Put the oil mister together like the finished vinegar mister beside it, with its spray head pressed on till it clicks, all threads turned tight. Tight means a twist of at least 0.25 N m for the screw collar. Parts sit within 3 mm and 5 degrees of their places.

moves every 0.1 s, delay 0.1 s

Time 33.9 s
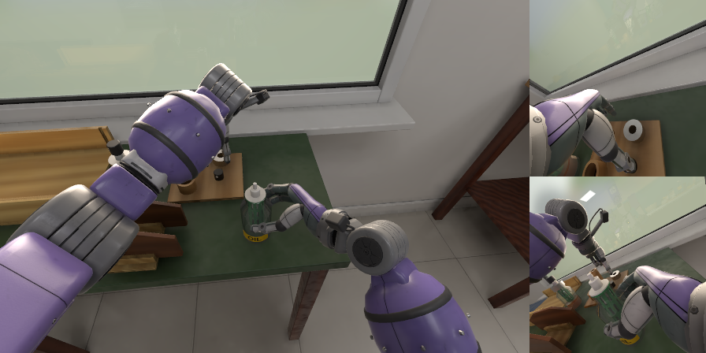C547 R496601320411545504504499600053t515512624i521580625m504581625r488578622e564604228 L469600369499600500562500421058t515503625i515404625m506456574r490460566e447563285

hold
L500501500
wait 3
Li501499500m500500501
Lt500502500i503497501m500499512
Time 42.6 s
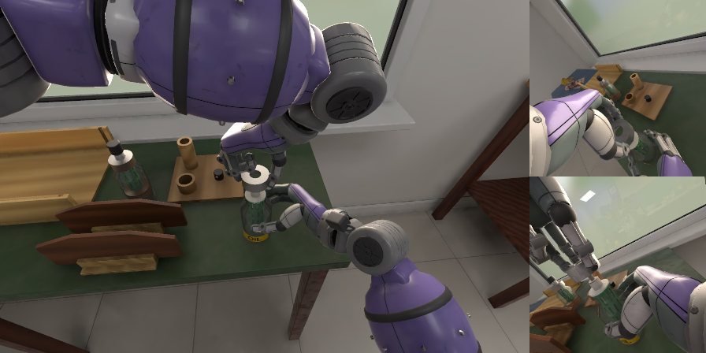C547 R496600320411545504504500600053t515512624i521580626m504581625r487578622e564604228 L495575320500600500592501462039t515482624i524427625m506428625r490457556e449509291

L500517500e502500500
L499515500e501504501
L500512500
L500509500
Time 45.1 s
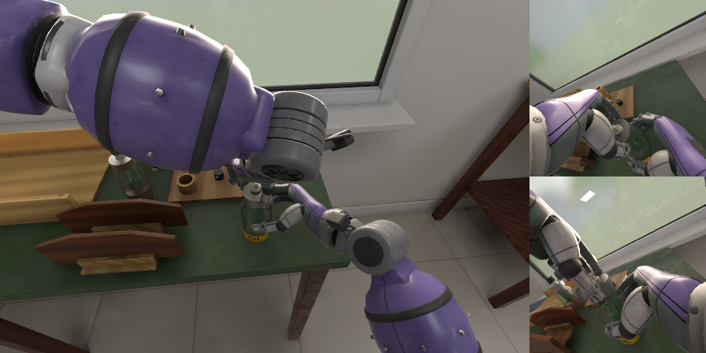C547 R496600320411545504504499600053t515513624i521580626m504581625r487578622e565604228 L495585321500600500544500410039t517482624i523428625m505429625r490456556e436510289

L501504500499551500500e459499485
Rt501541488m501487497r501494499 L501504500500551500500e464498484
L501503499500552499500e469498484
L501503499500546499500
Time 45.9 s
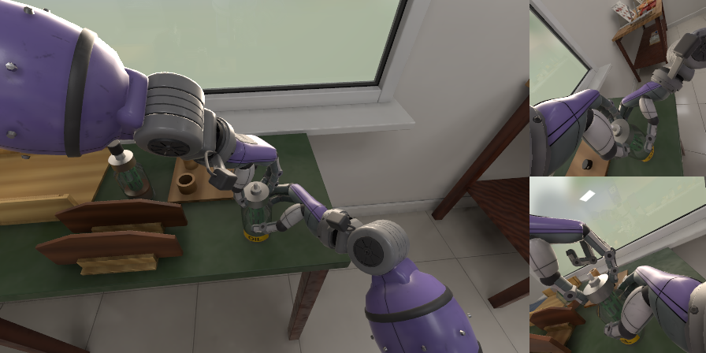C547 R496601320411545504504500600053t515512624i522580626m504581625r488578621e565604228 L496585321499600500424499435039t515482624i524427625m506428625r490456556e416503279

L501503500500527499500e484541503
L501502500500530499500e486553504
L500502500500537500500e494556505
L500503499499543500500
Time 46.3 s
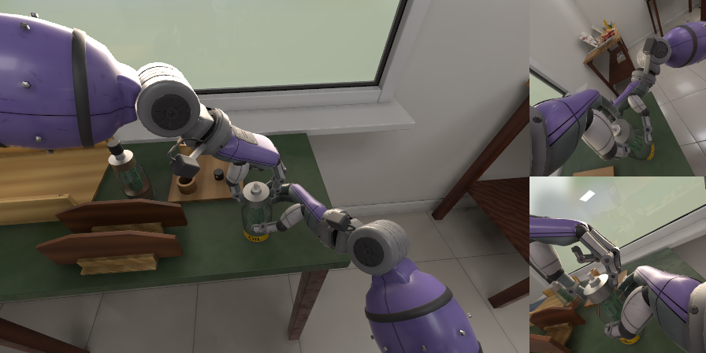C547 R496601320411545504504500600053t515512624i522580626m504581625r488578621e565604228 L496585321499600500405500470039t516482624i524428625m506428625r490456556e411516280

L500503499499548500500
L501502499500549500500
L501502499500535499500e525510512
L500502499499514499500
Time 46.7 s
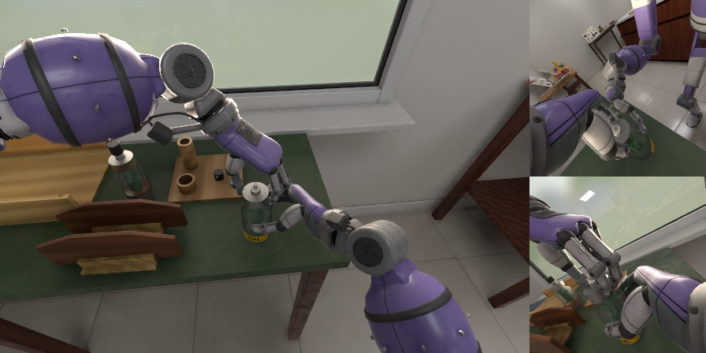C547 R496601320411545504504500600053t515512624i522580626m504581625r488578621e564604228 L496586321499600501406499535039t516482624i524427625m506428625r490456556e419531285

L500502499
hold
Lt500480496i498510498m500507498
Lt500492499i499504499m500503499
L500501499t500501500i500499500m500499500
L500500500t500501500
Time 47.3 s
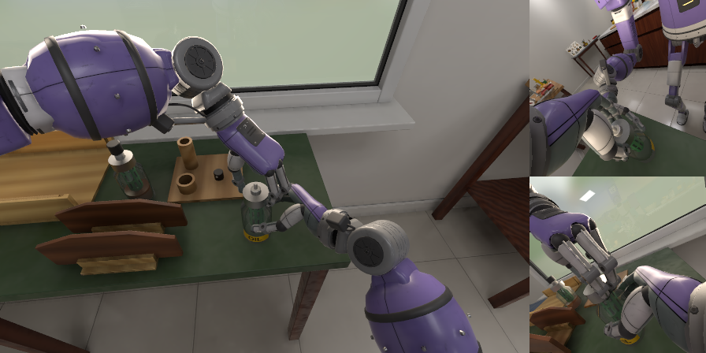C547 R496601320411545504504500600053t515512624i522580626m504581625r488578621e565604228 L496586320500600500411500546041t516483624i523427625m506428625r490456556e421531287

L500500500500498500500t500501500i500498500m500498500
L500500500500480501500t500501500i500497500m500497500
L499500500500460501500t500504500i500494500m500494500r500501501e470486485
L499499500500454499500t500505500i500493500m500492500r500502504
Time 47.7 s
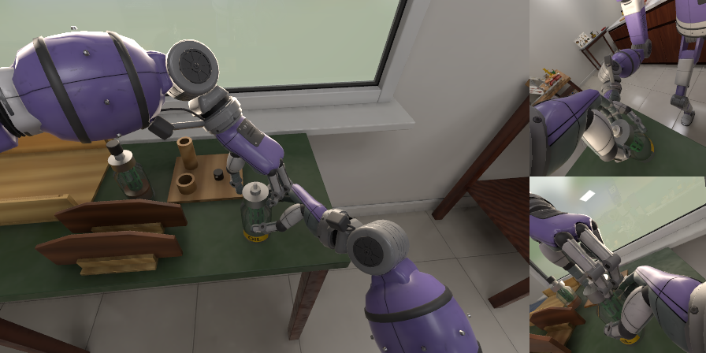C547 R496601320411545503504500600053t515512624i522580626m504581625r488578621e564604228 L496586320499600500404499528046t516486624i524424625m506425625r490456556e419530285

L499499500500456499500t500503500r500503507e479468486
L500500500500460499500r500502507
L500500500501463499500t500499500r500501505
Rt502542488i498476495r501494499 L500500499500466499500r500500503
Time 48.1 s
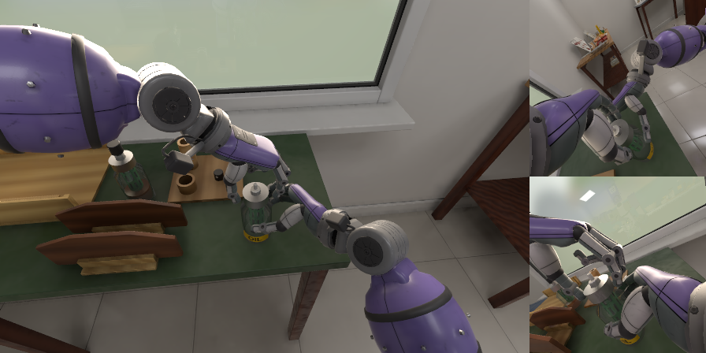C547 R496601320411545503504500600053t515512624i522580626m504581625r488578621e564604228 L496586320499600500406499466056t515490624i524418625m506418625r490460563e410519280

L500500499499468500500r500500502e499496499
Re499502501 L500501500499463500500e498516502
L499501501500456500500
L499498502501450500500
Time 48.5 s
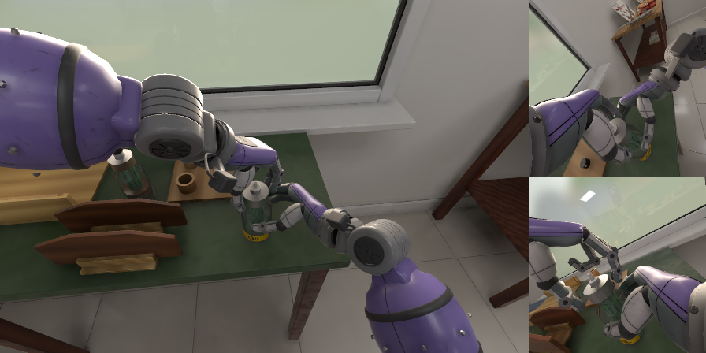C547 R496600320411545503504500600053t515512624i520580626m504581625r488578621e565604228 L496586320500600499435499424056t515489624i523418625m506418625r490460566e410515279

L500500502501447500500
L500500502501445500500e540504520
L500500501500444501500
L500500500500445501500e550506518
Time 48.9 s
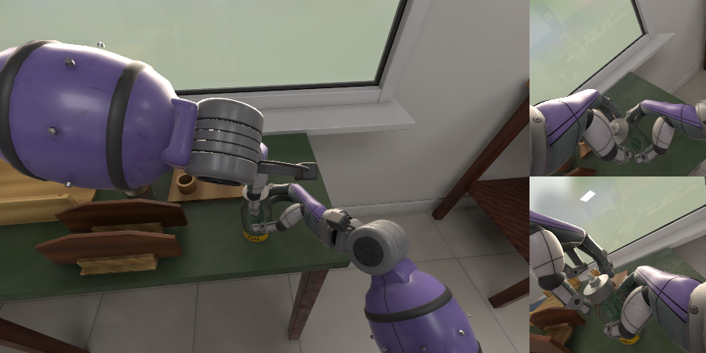C547 R496601320411545504504499600053t515512624i520580626m504581625r488578621e564604228 L495586320501600500505500400056t515489624i523418625m506418625r490460566e421519286

L500501499500444501500
L500501499499444501500e549504511
L500501499499443501500e547490506
L500500500499454501500e538483502
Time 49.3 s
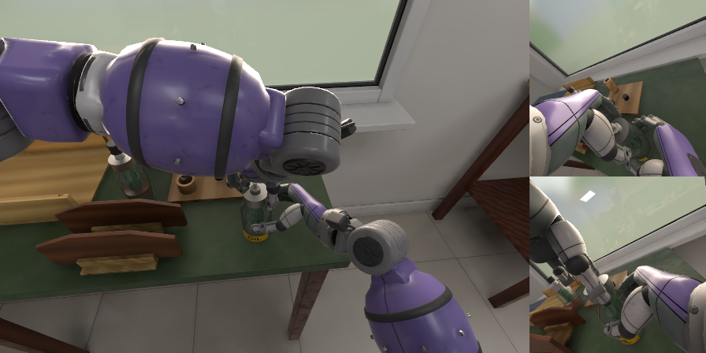C547 R496601320411545504504499600053t515512624i520580626m504581625r488578621e564604228 L495586320501600500576499435056t515489624i523418625m506418625r490460566e439521292

L500500500499476501500
hold
hold
hold
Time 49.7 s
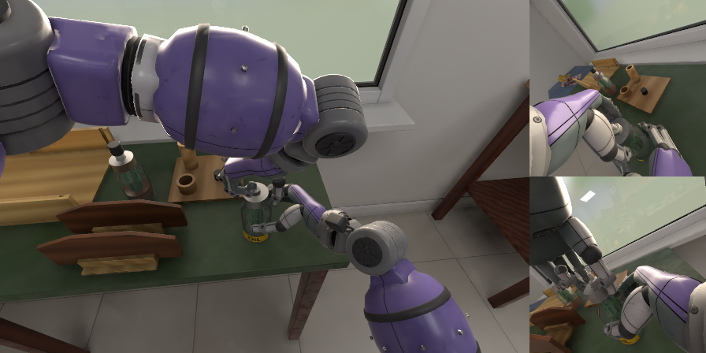C547 R496601321411545504504499600053t515512624i520580626m504581625r488578621e565604228 L495587320500600500592500462056t515489624i523418625m506418625r490460566e449518292

Lt500495500i500505500m500504500
L500500500
Lt499495500i500505500m500504500
Lt499496500i500505500m500504500
L500500500t500496500m500504500
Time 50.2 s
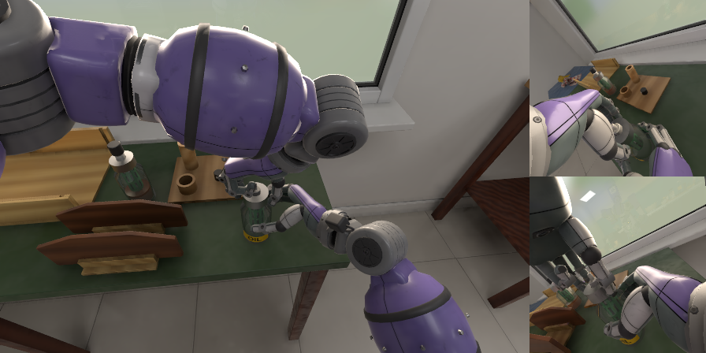C547 R496601321411545504504499600053t515512624i520580626m504581625r488578621e564604228 L495586320500600500592500461047t515484624i523423625m506422625r490460566e449518292

Lt500496500i500499500m500504500
Lt500501500i500499500m500504500
Lt500497499i500502500m500501500
Lt501488498i500507499m500504499r500500498
Lt502479496i499511499m500508498r500500497
L500500500500509500500t502477495i499511498m500510497
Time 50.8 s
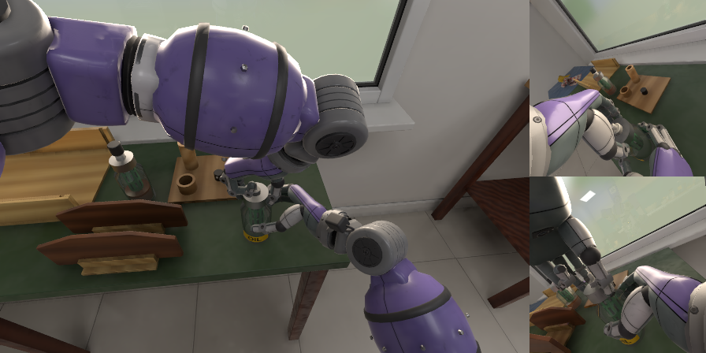C547 R496601321411545504504499600053t515512624i520580626m504581625r488578621e564604228 L495586320500600500592500461041t515481624i524425625m506426625r490460565e449518292

L500500501501528500500t502477495i499512498m500511497r500500497
L500500501500545500500i499513498m500512497r500500497e473484496
L500500501500551500500
L501500501500551500500r500500497
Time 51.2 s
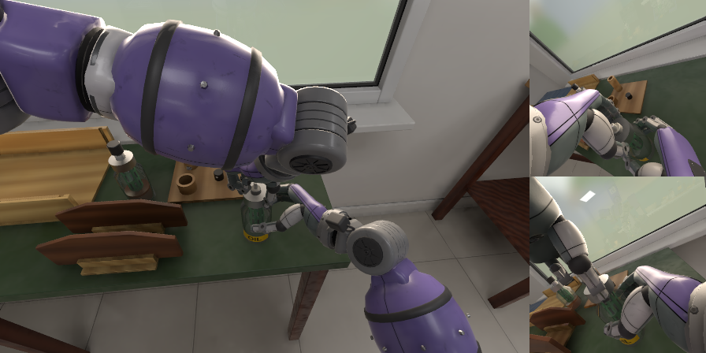C547 R496600321411545504504499600053t516512624i520580626m504581625r488578621e565604228 L495586320500600500566500425040t515480624i524426625m506427625r490460561e444514291

L501500501500552499500e459492488
L501500500500550499500
L501500499500551499500t502477494r500499498e457495483
L501500499500551500500
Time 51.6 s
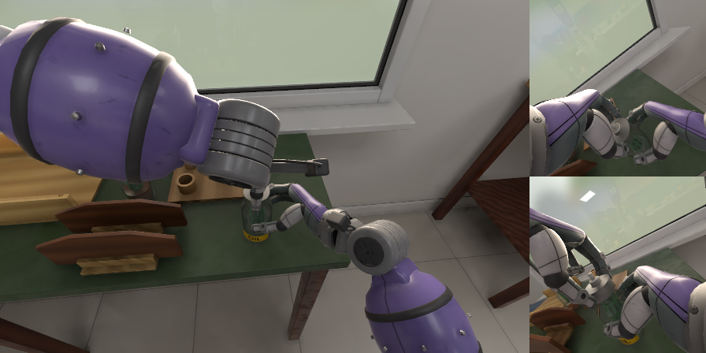C547 R496601320411545504504499600053t515512624i520580626m504581625r488578621e565604228 L495586320500600500498500400039t515480624i524426626m506427625r490460559e426511287

L501500499499552500500
L501500499499548499500t503477494r500499499e481492487
L501500499499538499500e495483492
L501499499500531499500
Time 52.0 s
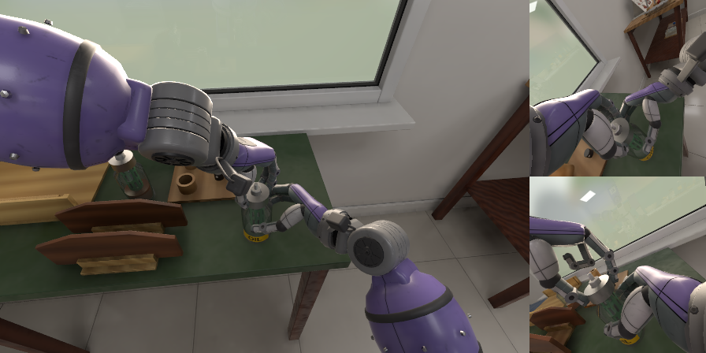C547 R496601320411545504504499600053t515512624i520579626m504581625r488578621e565604228 L495586320499600500434499425039t514480624i524425626m506426625r490458557e414508280

L502499500500528499500e499499499
Rt501542487i500477495r500495500 L501499500499529500500e491522501
Re499501501 L501499499499530500500e487542503
L501499499500532499500e489552503
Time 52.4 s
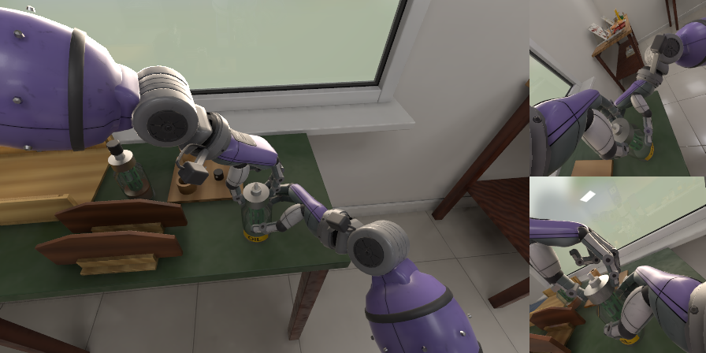C547 R496600320411545504504499600053t515512624i521579625m504581625r488578622e565604228 L495586320499600500409499458039t514480624i524426626m506427625r490458556e413508279

L501499499500536500500
L500499499500544501500
L501499499499550501500t504477494i498512497r500499499
L501499499499552500500
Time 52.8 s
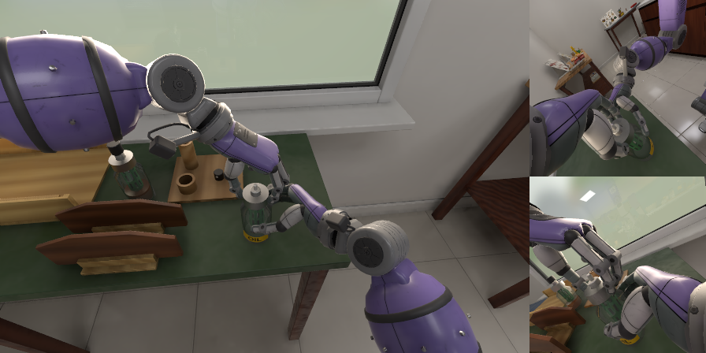C547 R496601320411545504504499600053t515512624i521579625m504580625r488578622e564604228 L495586320499600501401499513039t515480624i524426626m506427625r490458556e412527282

L501499499499542500500
L500498498500522500500
L500498498
hold
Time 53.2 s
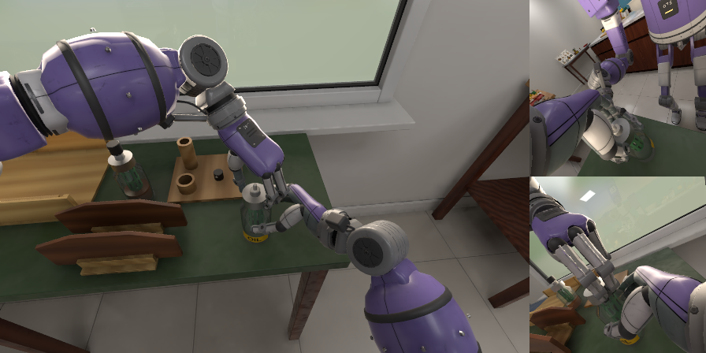C547 R496601320411545503504500600053t515512624i521579625m504580625r488578622e564604228 L496586320501600500417501556040t516481624i523426625m506428625r490457556e424533287

hold
Lt501488498i500506499m500505498
L500497499t500499500i500500501m500501500
Lt500501500i500499500m500499500
L499497500500497501500t500501500i500498500m500498500
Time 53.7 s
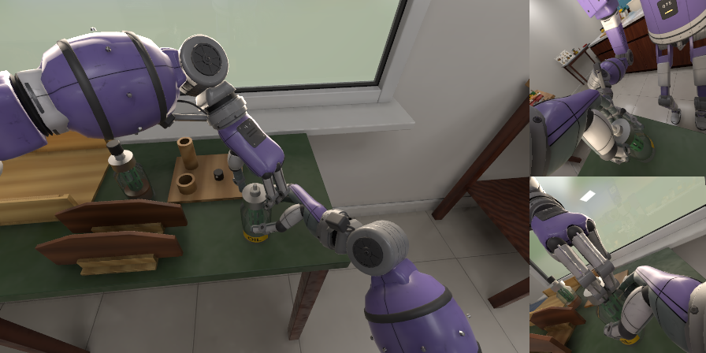C547 R496601320411545504504499600053t515512624i521579625m504580625r488578622e564604228 L496586320501600500417500556042t516483625i523426626m506427625r490457556e424533287

L499499500500479501500t501501500i500497500m500497500e482493493
L499500500500460501500t501501500i500497500m500497500
L499500500500450500500t500506500i500493500m500492500r500502504e464483482
L500500501500449499500t499505500i500495500r500501505
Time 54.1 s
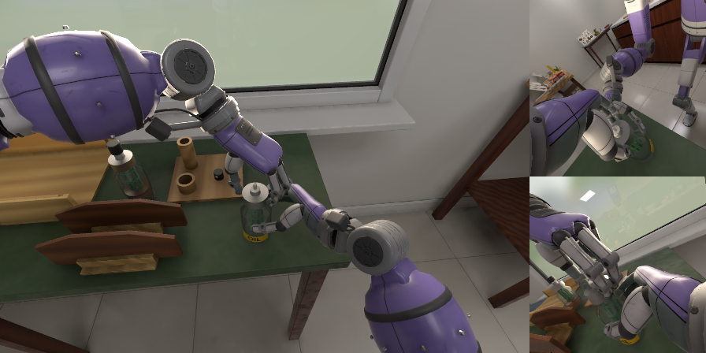C547 R496601320411545503504500600053t515512624i521579625m504580625r488578622e564604228 L495585320499600500403499523047t516485625i523423626m506424626r490457556e418530285

L501500500500456499500t499503500r500501505e482467487
L500500500500463499500r500501506
L500500500500466499500r500501505
L500501499500467500500r500501504e499488498
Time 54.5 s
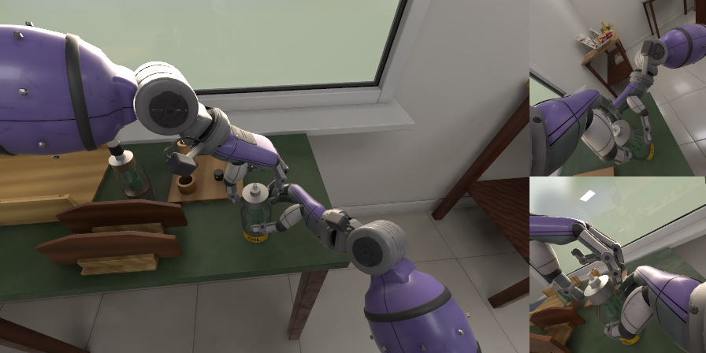C547 R496601321411545503504500600053t515512624i521579625m504580625r488578622e564604228 L495585320500600500407499462057t515489625i523418626m506418625r490459563e410518280

Re500502501 L500500499500466500500e498508500
L500500501500465500500e500520503
L500499502500460500500r500500501
L500501501500453500500
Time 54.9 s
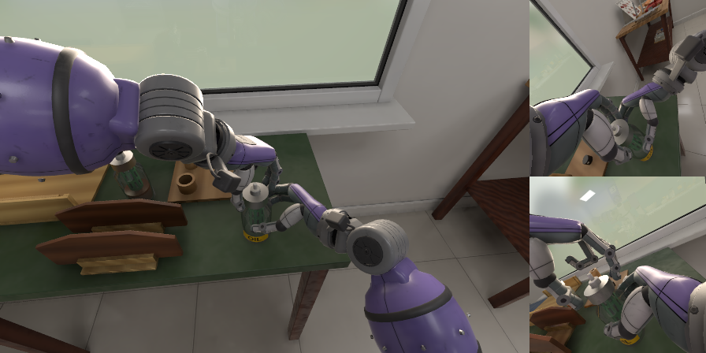C547 R496601320411545503504500600053t515512624i521579625m504580625r488578622e565605228 L495585320500600499437499423057t515489625i523418626m506417625r490460565e409519279

L500501501501448500500e528506517
L500500501501447500500
L501500500500448500500e545502520
L500502500500449501500e548499518
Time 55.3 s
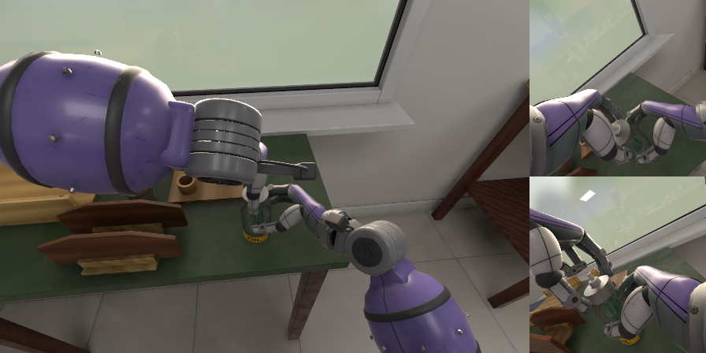C547 R496601321411545503504500600053t515512624i521579625m504580625r488578622e565604228 L495586320501600500504500400057t515489625i523418626m506417625r490460566e419523286

L500501500500448501500e549502515
R500502500 L500500500499448501500e548497511
L500501499498448501500e547486507
L499500499499450501500e542480503
